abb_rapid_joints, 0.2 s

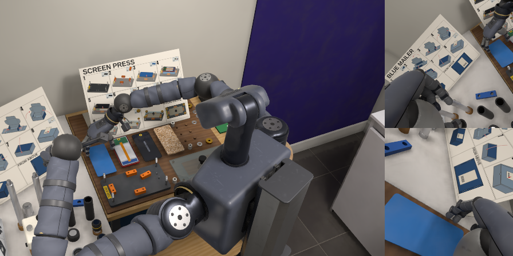R joints 87 15 -104 68 105 -39 -18, 624 34 44, -1 1 -100, 44 90 0, 80, tips 15 0 124, 24 94 125, 7 94 125, -10 40 66, -22 39 59. L joints 128 84 -91 127 97 -85 32, 401 311 320, -1 0 -100, -97 25 1, 14, tips 15 -27 124, 15 -67 125, 6 -43 74, -10 -40 66, -21 -39 60. Torso joints 638. Base. Camera -383 739 1311, 46 -57 -68, -73 -67 7
T_ROB_R: MoveAbsJ [87.1,15.3,-104.1,67.6,104.9,-39.1,-18.0], vmax, fine, tool0;
T_ROB_R: g_MoveTo 79.5;
T_ROB_R: Set_thumb [15.3,-0.4,124.2];
T_ROB_R: Set_index [24.1,94.0,125.3];
T_ROB_R: Set_middle [6.8,94.2,125.0];
T_ROB_R: Set_ring [-10.1,40.4,66.0];
T_ROB_R: Set_little [-21.7,39.1,59.2];
T_ROB_L: MoveAbsJ [127.9,83.7,-90.6,127.4,97.5,-84.9,31.6], vmax, fine, tool0;
T_ROB_L: g_MoveTo 13.7;
T_ROB_L: Set_thumb [15.0,-26.6,124.1];
T_ROB_L: Set_index [15.0,-67.3,125.4];
T_ROB_L: Set_middle [5.9,-43.3,73.7];
T_ROB_L: Set_ring [-10.1,-40.4,66.0];
T_ROB_L: Set_little [-21.3,-38.8,59.8];
Set_torso [637.7];
Set_base [0.0,0.0,0.0];

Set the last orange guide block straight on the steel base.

T_ROB_R: MoveAbsJ [96.3,18.6,-113.7,82.9,90.5,-32.6,13.9], vmax, fine, tool0;
T_ROB_R: g_MoveTo 79.8;
T_ROB_R: Set_thumb [15.5,-0.2,124.2];
T_ROB_R: Set_index [24.1,94.1,125.2];
T_ROB_R: Set_middle [6.7,94.4,125.0];
T_ROB_R: Set_ring [-10.1,40.5,65.8];
T_ROB_R: Set_little [-21.5,39.1,59.2];
T_ROB_L: MoveAbsJ [127.9,83.8,-90.6,127.3,97.5,-84.9,31.5], vmax, fine, tool0;
T_ROB_L: Set_thumb [15.2,-26.5,124.2];
T_ROB_L: Set_index [14.8,-67.0,125.4];
T_ROB_L: Set_middle [5.8,-43.2,73.2];
T_ROB_L: Set_little [-20.5,-38.9,59.3];
